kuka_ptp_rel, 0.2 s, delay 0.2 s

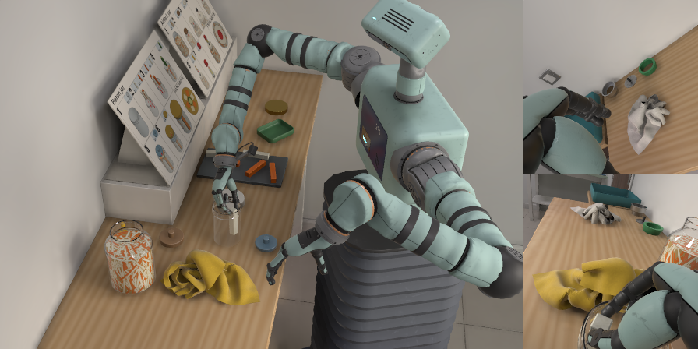R joints 79 62 -112 105 -11 12 122, 399 -123 125, -33 42 -84, 76 65 3, 6, tips 13 26 104, 13 53 105, 5 37 61. L joints -19 94 48 116 121 -96 54, 356 434 434, 0 0 -100, -100 0 0, 81, tips 13 10 103, 18 -89 104, 3 -90 105. Torso joints 376. Base. Camera 600 1329 1383, -15 -78 -61, -98 18 2

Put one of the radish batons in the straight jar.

R: PTP_REL {A1 -1.43, A2 -0.60, A3 0.69, A4 -1.13, A5 -0.09, A6 0.22, A7 -0.85}
R: GRIP(3.4)
